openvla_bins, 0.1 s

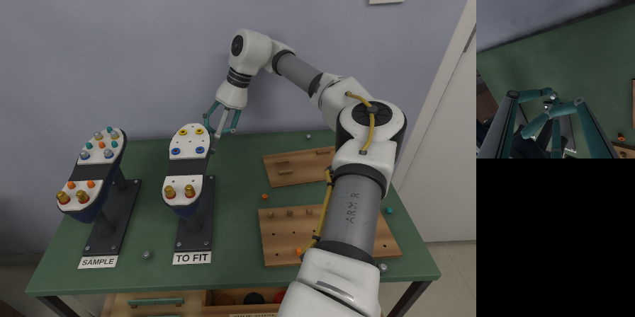R -71 -30 838, -34 79 51, 74 56 -37, 35, tips 0 -14 200, -38 -22 125, -10 8 199. Base. Camera 590, -6 -74 -67

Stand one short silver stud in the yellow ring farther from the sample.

131 117 116 128 128 129 29 128 128 128 128 128 128 128 128 128 128 128 128
